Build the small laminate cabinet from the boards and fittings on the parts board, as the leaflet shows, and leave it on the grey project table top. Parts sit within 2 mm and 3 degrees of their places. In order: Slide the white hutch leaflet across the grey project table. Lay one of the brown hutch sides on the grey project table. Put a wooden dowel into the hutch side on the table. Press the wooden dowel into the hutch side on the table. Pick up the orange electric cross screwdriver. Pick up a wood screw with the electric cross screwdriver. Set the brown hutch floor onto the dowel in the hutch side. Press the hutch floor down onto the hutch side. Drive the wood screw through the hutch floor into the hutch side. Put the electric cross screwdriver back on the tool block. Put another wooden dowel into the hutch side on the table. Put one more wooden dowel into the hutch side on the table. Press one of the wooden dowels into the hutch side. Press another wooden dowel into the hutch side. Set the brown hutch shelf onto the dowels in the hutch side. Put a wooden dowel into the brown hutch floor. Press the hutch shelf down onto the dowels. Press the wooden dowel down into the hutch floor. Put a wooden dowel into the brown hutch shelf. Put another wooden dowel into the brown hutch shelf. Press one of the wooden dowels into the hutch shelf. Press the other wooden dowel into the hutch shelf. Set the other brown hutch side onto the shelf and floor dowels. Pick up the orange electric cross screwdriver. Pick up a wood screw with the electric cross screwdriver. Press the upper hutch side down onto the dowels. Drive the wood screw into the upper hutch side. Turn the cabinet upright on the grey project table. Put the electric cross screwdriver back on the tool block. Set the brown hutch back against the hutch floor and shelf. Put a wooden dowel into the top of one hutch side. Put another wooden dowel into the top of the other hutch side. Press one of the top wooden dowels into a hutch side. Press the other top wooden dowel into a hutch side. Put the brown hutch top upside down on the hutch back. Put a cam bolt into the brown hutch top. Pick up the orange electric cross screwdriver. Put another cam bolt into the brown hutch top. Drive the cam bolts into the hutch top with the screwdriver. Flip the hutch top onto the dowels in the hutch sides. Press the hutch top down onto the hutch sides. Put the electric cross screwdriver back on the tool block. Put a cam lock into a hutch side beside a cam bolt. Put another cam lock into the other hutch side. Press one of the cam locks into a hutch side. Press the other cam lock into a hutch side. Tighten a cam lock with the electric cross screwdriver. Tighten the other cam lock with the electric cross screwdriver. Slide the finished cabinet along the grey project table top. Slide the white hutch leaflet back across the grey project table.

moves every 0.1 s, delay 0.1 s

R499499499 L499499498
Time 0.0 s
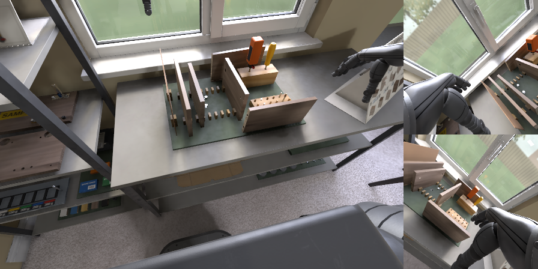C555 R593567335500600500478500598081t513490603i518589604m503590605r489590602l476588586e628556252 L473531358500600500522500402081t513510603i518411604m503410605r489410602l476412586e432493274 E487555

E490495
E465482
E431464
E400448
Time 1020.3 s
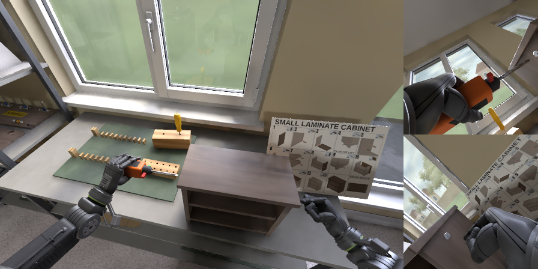C542 R573619310407500537537500593000t518536568i515537603m505536563r492533556l481532550e629572223 L448612339548534581487594469025t512484606i518439608m504454601r488455598l475436593e392601232 E512542

hold
hold
hold
R501500499
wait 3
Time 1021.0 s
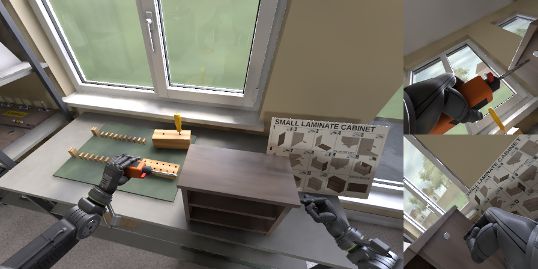C542 R573619309407500537537500593000t518536568i515537603m505536563r492533556l481532550e629572223 L448612338548534581487594469025t512484606i518439608m504454601r488455598l475436593e391601232 E512542

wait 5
R495499500 L502499498
R491499501 L505499498500501500500
R487499501 L507499497
R486499501 L508500497
R486499501 L508500497500500499500
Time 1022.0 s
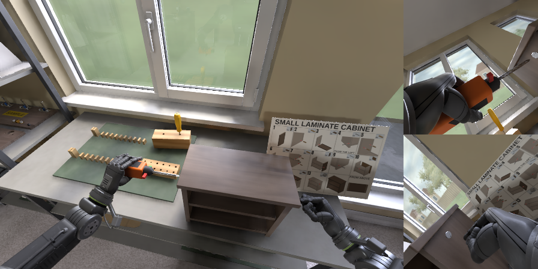C542 R571619310407500537537500593000t518536568i515537603m505536563r492533556l481532550e628573223 L449612338549533581487594469025t512484606i518439608m504454601r488455598l475436593e392602232 E512542

R487499501 L508500497
R490499501
hold
hold
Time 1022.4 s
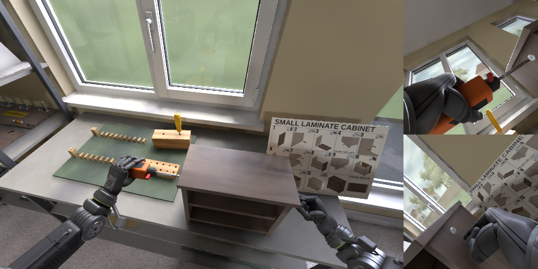C542 R566619311407500537537500593000t518536568i515537603m505536563r492533556l481532550e628574224 L451613338549533581488594469025t512484606i518439608m504454601r488455598l475436593e394604232 E512542

hold
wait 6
L501498498
hold
L502498498
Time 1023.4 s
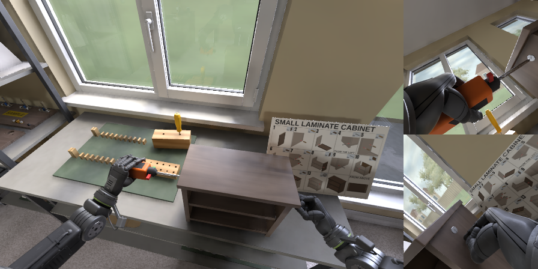C542 R566618311407500537537500593000t518536568i515537603m505536563r492533556l481532550e628575225 L452612337549533581488594469025t512484606i518439608m504454601r488455598l475436593e394604232 E512542

L502498498
L502498498
hold
L501499498
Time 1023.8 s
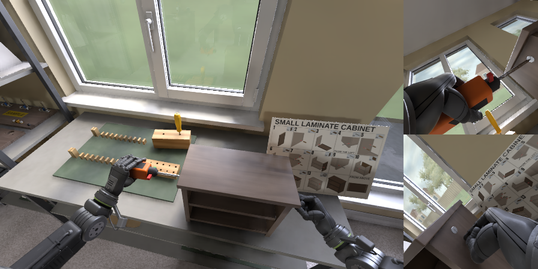C542 R566618311407500537537500593000t518536568i515537603m505536563r492533556l481532550e628575225 L452612337549533581488594469025t512484606i518439608m504454601r488455598l475436593e394604231 E512542

hold
hold
L500499499
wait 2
L501499499
R499499499
R498499499 L502499498
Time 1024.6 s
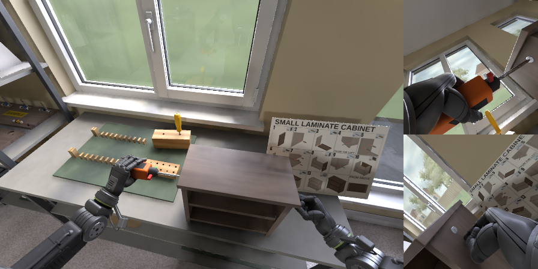C542 R566618311407500537537500593000t518536568i515537603m505536563r492533556l481532550e628575225 L453612337549533581488594469025t512484606i518439608m504454601r488455598l475436593e394604231 E512542

L503499498
R498500499 L503499498
R498500499 L504498498
L505498498
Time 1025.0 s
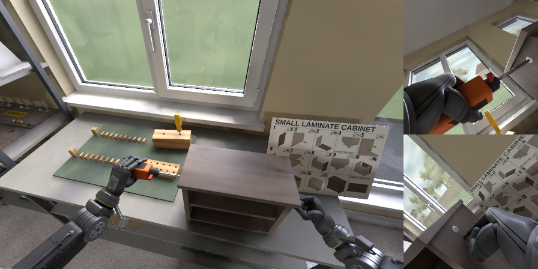C542 R566618311407500537537500593000t518536568i515537603m505536563r492533556l481532550e628575225 L454612337549533581488594469025t512484606i518439608m504454601r488455598l475436593e395605231 E512542

R498500499
L505499498
Ri499502501
hold
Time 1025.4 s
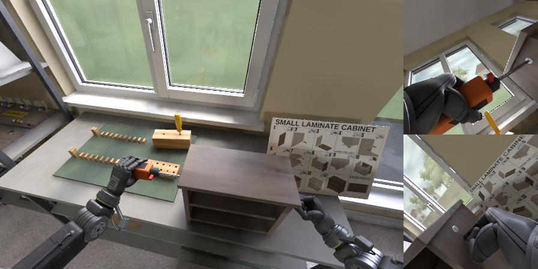C542 R566618311407500537537500593000t518536568i515537603m505536563r492533556l481532550e628575225 L454612337549533580488594469025t511484606i518439608m504454601r487455598l474436593e395605231 E512542

Ri499504501
Ri499504501
R498500500
Ri499505502
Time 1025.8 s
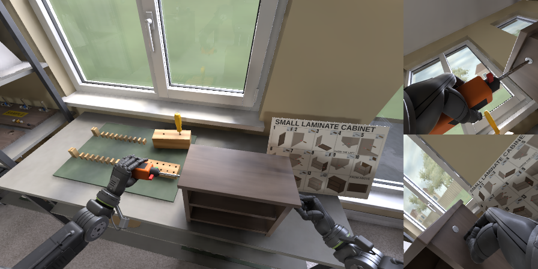C542 R566618311407500537537500593000t518537568i515537604m505536563r492533556l481532550e628575225 L454612337550533580488594469025t511484606i518439608m504454601r487455598l474436593e395605231 E512542

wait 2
Ri498507502
hold
Ri498507502
Ri498507502
hold
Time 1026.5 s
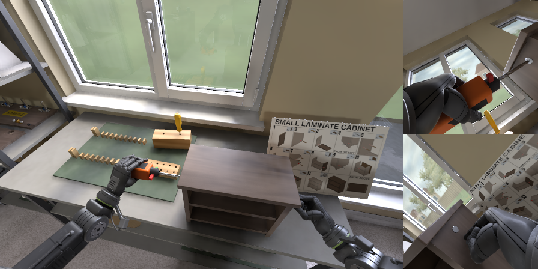C542 R566618311407500537537500593000t518537568i515538604m505536563r492533556l481532550e628575225 L454612337550533580488594468025t511484606i518439608m504454601r487455598l474436593e395605231 E512542

Ri498508502
hold
Ri498508502
Ri498509502
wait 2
R499500500i498509502 L501499499
R500500499i498510502 L498499499
R502500499i498510502 L496499500
R503499499i498509502 L494499500
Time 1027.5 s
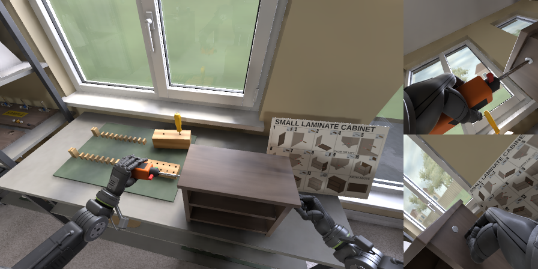C542 R565619311407500537537500593000t518537568i514542605m505536563r492533556l481532550e628575225 L454612337550533580488594469025t511484606i518439608m504454601r487455598l474436593e395605231 E512542

R504499498i499504501 L492499500
R503499498i500497499 L491499500
R502499498i501494499 L492498500
L492498500
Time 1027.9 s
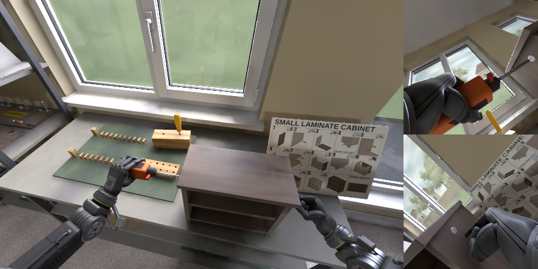C542 R566618311407500537537500593000t518537568i514543605m505536563r492533556l481532550e628574224 L451612337549533581488594469025t512484606i518439608m504454601r487455598l474436593e393603231 E512542

hold
L497499500
hold
R500500499
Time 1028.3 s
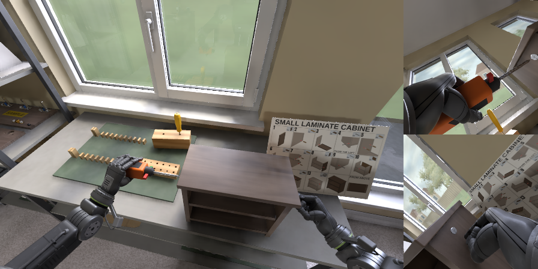C542 R567618311407500537537500593000t518537568i515540605m505536563r492533556l481532550e628574224 L450612338549533581488594469025t512484606i518439608m504454601r487455598l474436593e392602232 E512542

hold
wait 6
R505500498 L492499501500500501500
R510503498 L485498506500500502500
R511513502e499503507 L485497515502501507500
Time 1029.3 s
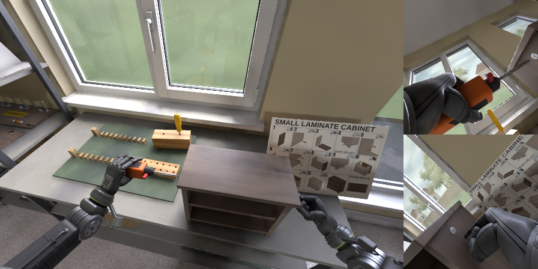C542 R567619310407500537537500593000t518537568i515540605m505536563r492533556l481532550e628574224 L448612338549533581487594469025t512484606i518439608m504454601r487455598l474436593e392602232 E512542

R507525508e496512515 L491495524504502513500
R504534512 L498494531505502518500
R502539514 L502493535505502521500
R502541514 L504492536506502522500
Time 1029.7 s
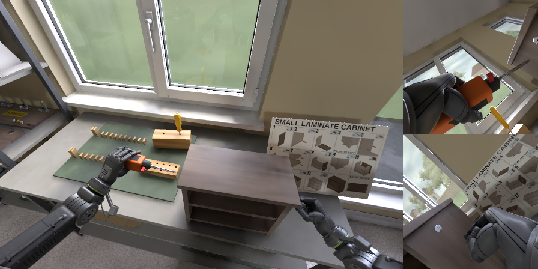C542 R570627313407500537537500593000t518537568i515540605m505536563r492533556l481532550e627577228 L446611346546536581473593473025t512484606i518439608m504454601r487455598l474436593e389598239 E512542

R501538513 L504492536506502523500
R501528508 L504492537506502523500
R500515504 L504492537506502523500
L504492537506502523500
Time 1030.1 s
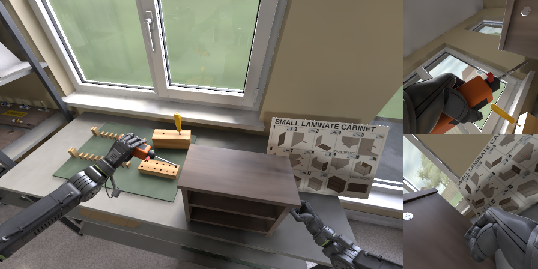C542 R571638317407499537537500593000t518537568i514540605m505536563r492533556l481532550e623586235 L447609359538541583450584481025t512484606i518439608m504454601r487455598l474436593e386595252 E512542

L504492536507502522500
L505492536507502522500
L505492536506502523500
L505492537506502523500
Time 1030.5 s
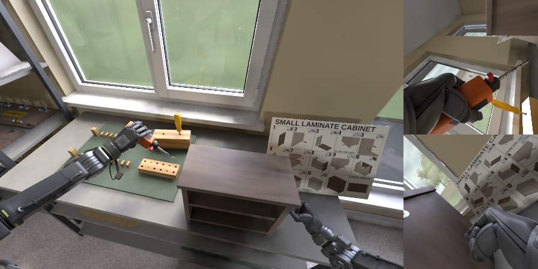C542 R570639317407500537537500593000t518537568i514540605m505536563r492533556l481532550e622587235 L449608372529543585430570489025t512484606i518439608m504454601r487455598l474436593e386589266 E512542

L504492537506502523500
L504492536506502523500
L504492536506502523500
L504493536506502523500
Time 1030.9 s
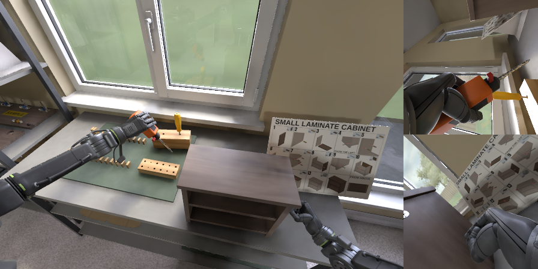C542 R570639317407500537537500593000t518537568i514540605m505536563r492533556l481532550e622587235 L450606385520543588414550495025t512484606i518439608m504454601r487455598l474436593e389582279 E512542

L505493536506502522500
L505492536506502522500
L505492537506502523500
L505492537506502523500
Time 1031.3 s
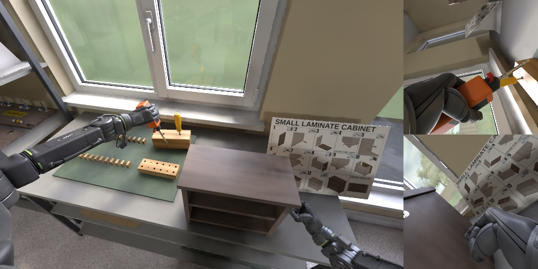C542 R570639317407500537537500593000t518537568i514540605m505536563r492533556l481532550e622586235 L451604397512541591404527500025t512484606i518439608m504454601r487455598l474436593e394575291 E512542

L506493537506502523500
L506494535506502521500
L506496533505502518500
L505500527503501513500
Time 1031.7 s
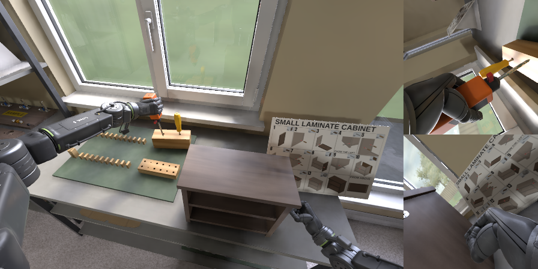C542 R570639317407500537537500593000t518537568i514540605m505536563r492533556l481532550e622586235 L452603410504536593400503504025t512484606i518439608m504454601r487455598l474436593e402569301 E512542

L505504521
L504505514
L504503509501500501500
L502502505
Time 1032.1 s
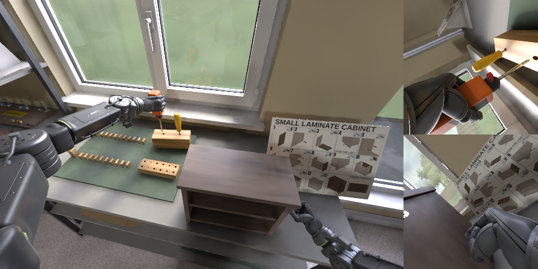C543 R570639317407500537537500593000t518537568i514540605m505536563r492533556l481532550e622586234 L453604417502534594400494504025t512484606i518439608m504454601r487455598l474436593e410568308 E512542

hold
hold
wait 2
L501498498
hold
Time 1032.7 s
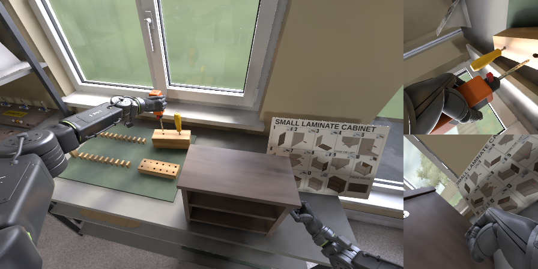C542 R570639317407500537537500593000t518537568i514540605m505536563r492533556l481532550e622586234 L453604419502534594400494504025t512484606i518439608m504454601r487455598l474436593e413569309 E512542

hold
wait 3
L500501498
L500504498499499501500
L500506498
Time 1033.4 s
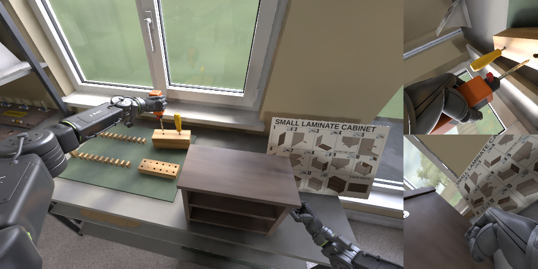C542 R570639317407500537537500593000t518537568i514540605m505536563r492533556l481532550e622586234 L454605419502534594400494504025t512484606i518439608m504454601r487455598l474436593e413569309 E512542

L500506498
L500505498
L500503498
L500502499
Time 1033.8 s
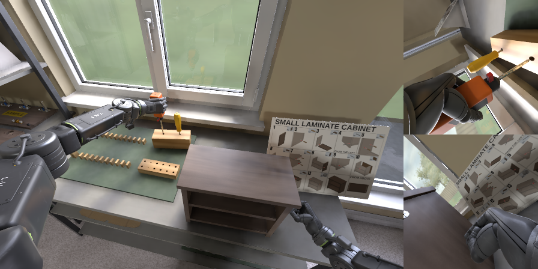C542 R570639317407500537537500593000t518537568i514540605m505536563r492533556l481532550e622586234 L454607419501534594400493504025t512484606i518439608m504454601r487455598l474436593e413570309 E512542

L500502498
L500502498
L500503498
L499503498
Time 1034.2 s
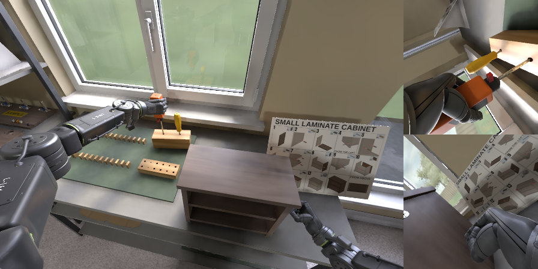C542 R570639317407500537537500593000t518537568i514540605m505536563r492533556l481532550e622586234 L454609419501534594400493503025t512484606i518439608m504454601r487455598l474436593e414571309 E512542

L500504498
L500504499
L500503499
L500502498
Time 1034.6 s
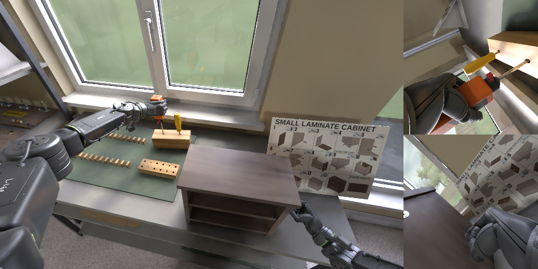C542 R570639317407500537537500593000t518537568i514540605m505536563r492533556l481532550e622586234 L454610419501534594400493503025t512484606i518439608m504454601r487455598l474436593e414572309 E512542

hold
hold
hold
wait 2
L500507499
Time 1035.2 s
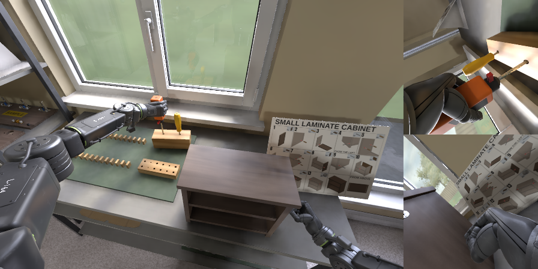C542 R570639317407500537537500593000t518537568i514540605m505536563r492533556l481532550e622586234 L454611418501534594400493503025t512484606i518439608m504454601r487455598l474436593e414573309 E512542

L500515499
L500522498
L499523498
L500522498
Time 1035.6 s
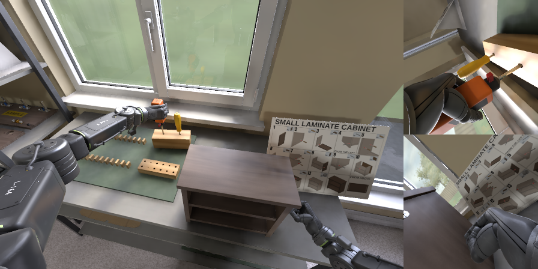C542 R570639317407500537537500593000t518537568i514540605m505536563r492533556l481532550e622586234 L453616419501534594400493504025t512484606i518439608m504454601r487455598l474436593e416575309 E512542

L500520498
L500515498
L500511498
L500506498
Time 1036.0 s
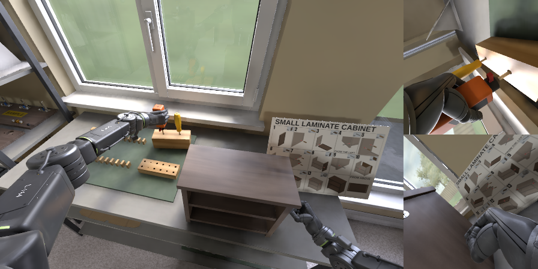C542 R570639317407500537537500593000t518537568i514540605m505536563r492533556l481532550e622586234 L453623419501534594400493504025t512484606i518439608m504454601r487455598l474436593e420580309 E512542

hold
hold
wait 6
Lt499488499i500508499m500507496r502506497
Lt501500500i500501500m500501500r500501500l500500499
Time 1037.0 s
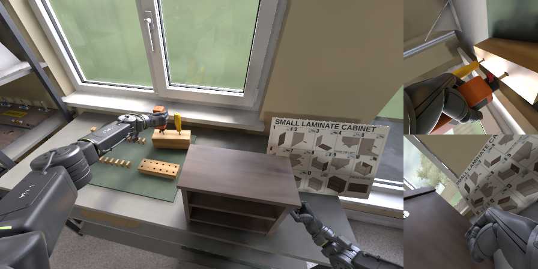C542 R570639317407500537537500593000t518537568i514540605m505536563r492533556l481532550e622586234 L453625419501534594400493503025t512484606i518439608m504454601r487455598l474436593e421581309 E512542

Lt500501500i500499500m500499500r500499500l500499500
Lt499501500i500499500r500499500
Lt499500500i500499500m500499500r500499499l500497501
Lt499501499i500499499m500499499r499499499l501499500
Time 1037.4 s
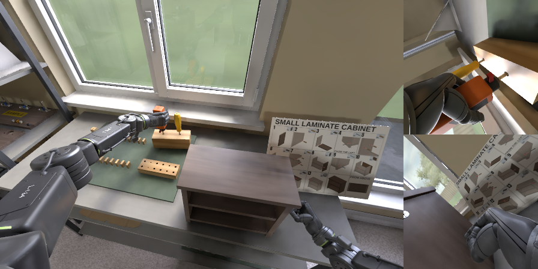C542 R570639317407500537537500593000t518537568i514540605m505536563r492533556l481532550e622586234 L453625419501534594400493503032t513488606i518436608m504451602r487453599l474435593e421581309 E512542

Lt499503499i499494498m500490502r499489502l501494500
Lt499507498i499490496m500481502r501483503l501489498
Lt500512499i500489498m500473502r501478503l502485495
Lt500513499i500489499m500478501r500482502l501489496
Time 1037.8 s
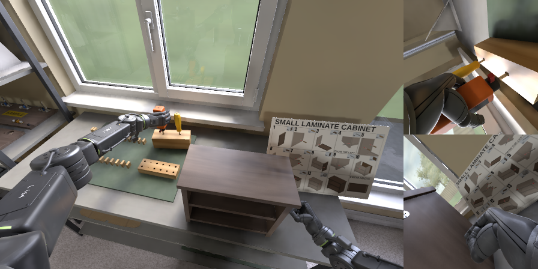C542 R570639317407500537537500593000t518537568i514540605m505536563r492533556l481532550e622586235 L453624419501534594400493503048t512493604i517428605m504436604r487439601l474425592e421581310 E512542

Lt500514500i500488501m500482501r502479501l502489495
Lt500511499i500490500m500487501r502483500
Li500493499
Lr501494500
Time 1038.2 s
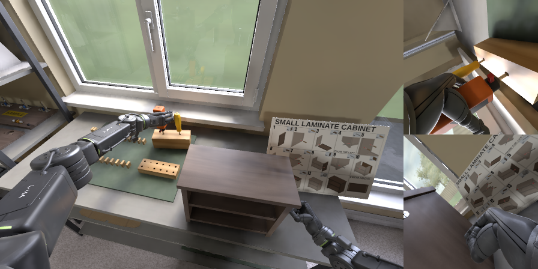C542 R570639317407500537537500593000t518537568i514540605m505536563r492533556l481532550e622586235 L453624419501534594400493503081t512509604i518413605m504412606r489414602l476413587e421581310 E512542

hold
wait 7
R494499500 L496499489
R489499501 L493499479
R487499501 L489499470
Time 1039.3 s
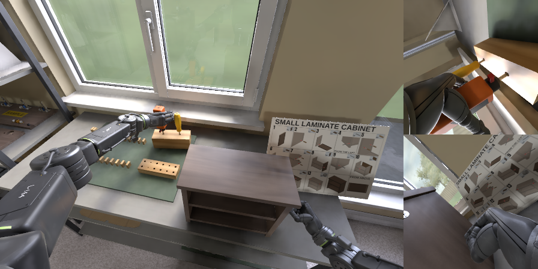C542 R570639317407500537537500593000t518537568i514540605m505536563r492533556l481532550e622587235 L453624418501534594400493503081t512510603i518411604m504411606r489410602l477413586e420581309 E512542

R487499501 L488498467
R485499501 L488497467
R483499503 L488497466
R478499504 L488493464
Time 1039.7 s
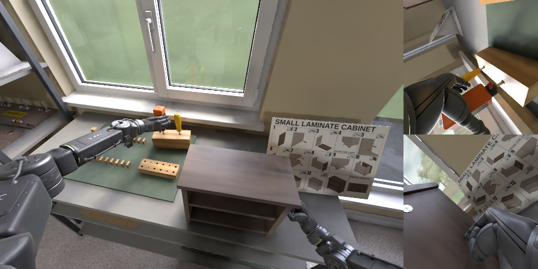C542 R567639318407500538538500593000t518537568i515540604m505536563r492533556l481532550e622588235 L450624408500534594400493503081t512510603i518411604m504411606r489410602l477413586e407580302 E512542

R474499504 L486488461
R473499504 L485483457
R473499504 L485479455
R477499504e494507509 L485478453
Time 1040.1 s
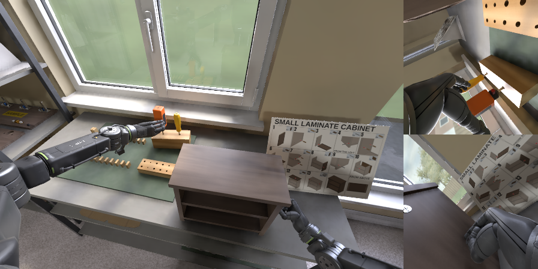C542 R560639319407500538538500593000t518537568i515539604m505536563r492533556l481532550e620590237 L445621396500534594400493503081t512510603i518411604m504411606r489410602l477413586e395577292 E512542

R484499503 L486478456
R499499499 L490485468
R515497495
R529488487
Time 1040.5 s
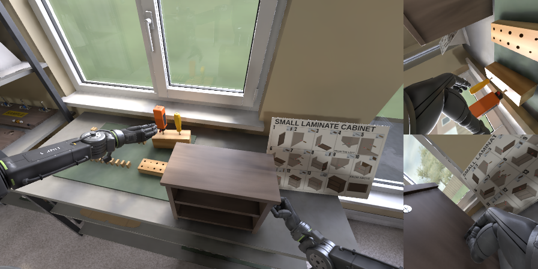C542 R555639320407500537537500593000t518537568i515540604m505536563r492533556l481532550e619592239 L441614382500534594400493503081t512510603i518411604m504411606r489410602l477413586e385570281 E512542

R537479479
R536472475
R531471474
R523476479
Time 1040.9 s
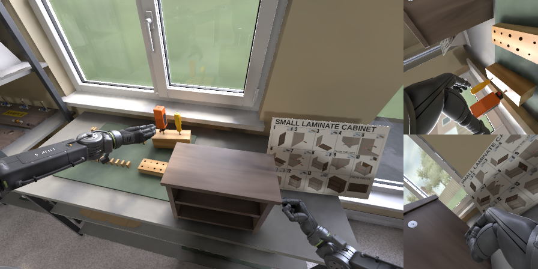C542 R566634315407500538538500593000t518537568i515540605m505536563r492533556l481532550e624584232 L441614381501535594400493503081t512510603i518411604m504411606r489410602l477413586e384569280 E512542

R516482485
R510489491
R506494495
hold
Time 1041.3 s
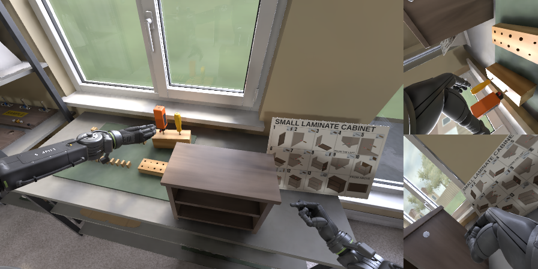C542 R572627310407500538538500593000t518537568i515540605m505536563r492533556l481532550e627577226 L441614381501534594400493504081t512510603i518411604m504411606r489410602l477413586e385569280 E512542

hold
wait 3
L499500499
hold
hold
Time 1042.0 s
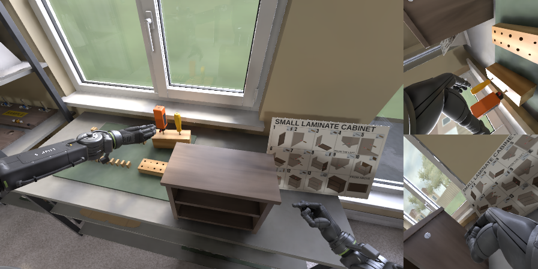C542 R573627309407500537537500593000t518537568i515540605m505536563r492533556l481532550e627576225 L441614381501534594400493503081t512510603i518411604m504411606r489410602l477413586e384569280 E512542

hold
hold
Rt499500506i499507502m500500503r500500501
Rt498493524i499523504m499504518r499499511l501499505
Rt496473535i501537502m498524536r499506531l500501522
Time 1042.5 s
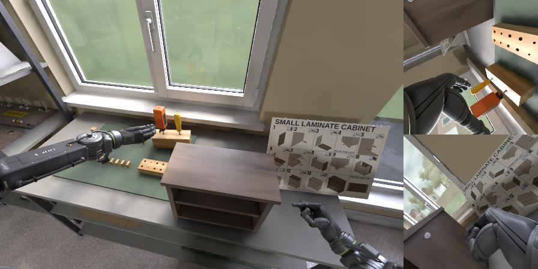C542 R573627309407500537537500593000t517537572i514545606m505536565r492533557l481532550e627576225 L441614381501534594400493503081t512510603i518411604m504411606r489410602l477413586e384569280 E512542

Rt496457527i503536498m499544536r498537544l497522539
Rt497461512i503526496m499543522r499552534l494546533
Rt499476501i503514497m500528506r499543513l495553511
Rm500515500r499523500l498531497
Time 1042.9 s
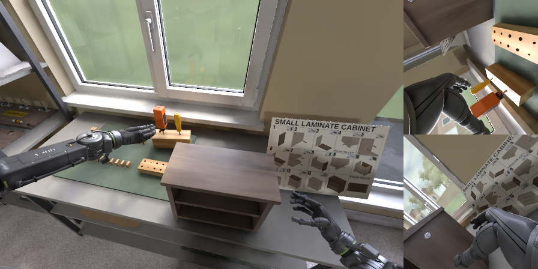C542 R573627309407500537537500593075t513495605i516584606m503580606r490574604l477564593e627576225 L441614381501535594400493503081t512510603i518411604m504411606r489410602l477413586e384569280 E512542

Rr500511498l500515494
Rr500506499 B499500500
B491504500
B478510500
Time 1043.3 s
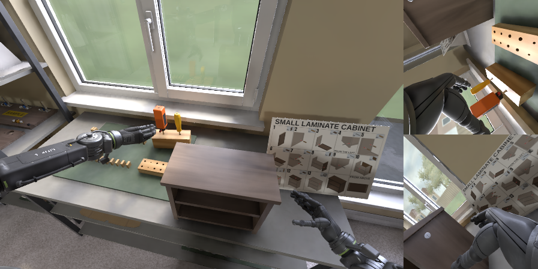C542 R573627309407500537537500593081t513490603i518587605m503590605r490589602l476588586e627576225 L441614381501535594400493503081t512510603i518411604m504411606r489410602l477413586e384569280 E512542

L498498497501500500500 B467515500
B465516500
L497499497 B473513500
B487506500
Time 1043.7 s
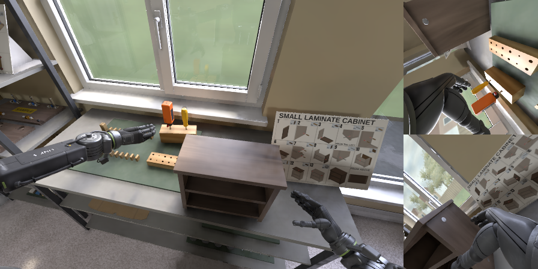C542 R573626309407500537537499593081t513490603i518587605m503590605r490590602l476588586e629576228 L441613381501534594400493503081t512510603i518411604m504411606r489410602l477413586e386569282 E512542

hold
hold
hold
hold
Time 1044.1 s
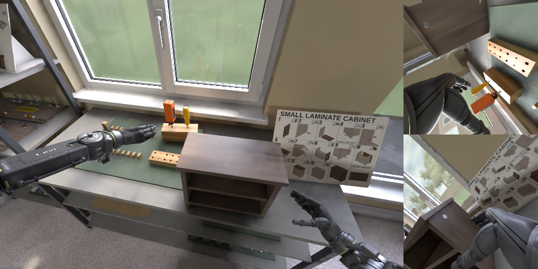C543 R573627309407500537537500593081t513490603i518588605m503590605r490590602l476588586e626576224 L441614381501534594400493504081t512510603i518411604m504411606r489410602l477413586e384570279 E512542

hold
hold
hold
hold
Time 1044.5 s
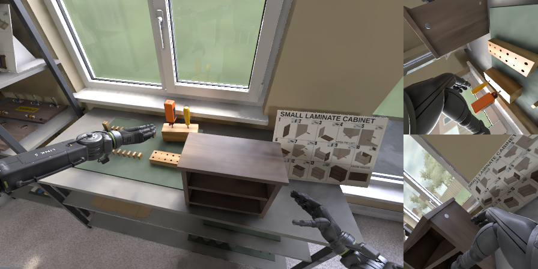C542 R573626309407500537537500593081t513490603i518588605m503590605r490590602l476588586e628576226 L441614381501534594400493503081t512510603i518411604m504411606r489410602l477413586e385570280 E512542

hold
hold
hold
hold
